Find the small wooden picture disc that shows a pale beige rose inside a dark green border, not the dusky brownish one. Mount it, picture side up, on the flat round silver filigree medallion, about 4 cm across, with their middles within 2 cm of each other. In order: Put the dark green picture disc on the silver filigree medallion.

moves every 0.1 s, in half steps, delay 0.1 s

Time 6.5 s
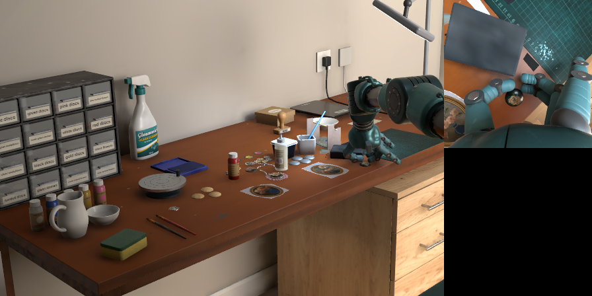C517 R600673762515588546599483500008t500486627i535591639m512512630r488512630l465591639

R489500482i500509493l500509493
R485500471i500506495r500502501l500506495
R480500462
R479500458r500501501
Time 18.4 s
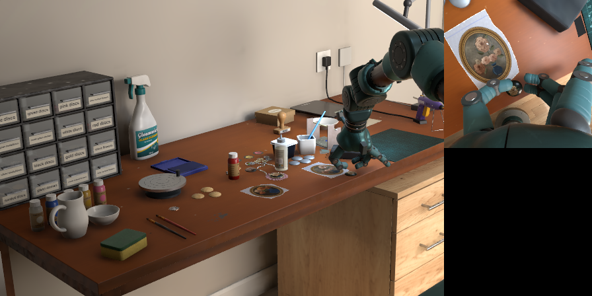C517 R584670739498593536595491528020t500480628i535600632m512519630r488518631l465603629

R499496486474472494500
R501498485474472494500t500495501
R501502485474472494500t500497500
R501502487474472494500
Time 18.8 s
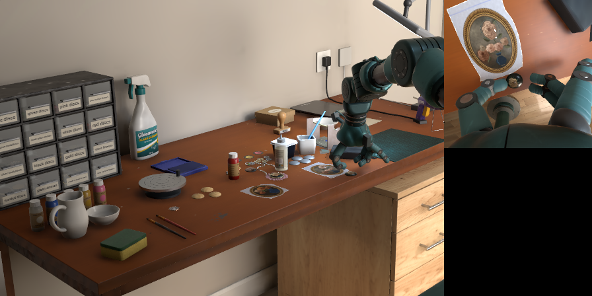C517 R584669736497598520588493546037t500472628i535600632m512527630r488527631l465603629

R500506490476476495500
R501506494483482498500
hold
R500502498496498499500
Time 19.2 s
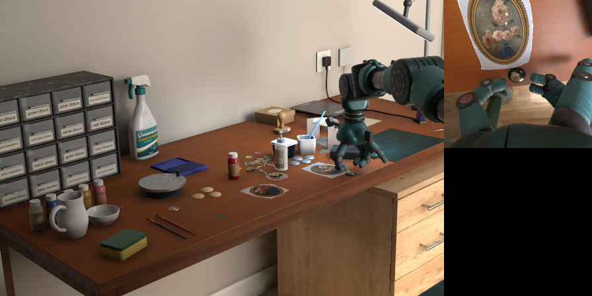C517 R584670734498600504580499560039t500471628i535600632m512528630r488527631l465603629

hold
hold
hold
R500502500
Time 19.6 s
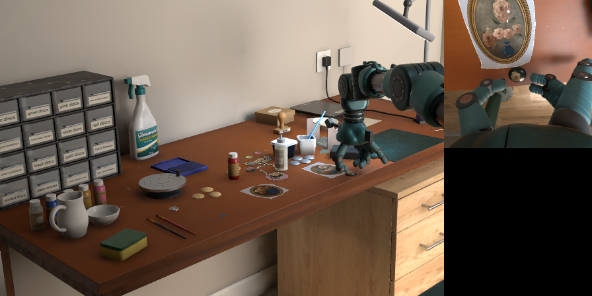C517 R584670734499600502579500561039t500470628i535600632m512528630r488527631l465603629

R499506502
R499510502502498500500
R497514503
R498512500
